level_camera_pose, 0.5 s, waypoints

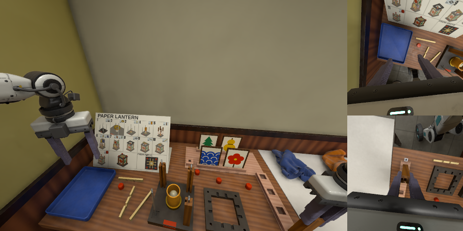R 401 443 164, 0 100 0, -99 0 13, 22. L -320 348 308, 0 100 0, 96 0 27, 80. Base. Camera 1374, 0 50 87, 100 0 0
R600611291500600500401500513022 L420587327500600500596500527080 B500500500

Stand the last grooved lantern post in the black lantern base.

R591596294500600500401500513015
